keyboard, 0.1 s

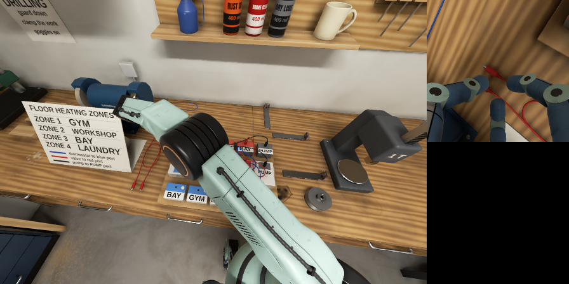R -261 571 499, 9 88 47, -14 47 -87, 24, tips 0 -20 146, 17 10 147, -17 10 147. Base. Camera 675, 0 82 58, 100 0 0

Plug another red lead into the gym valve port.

> a7 f8 w2 i1 q2
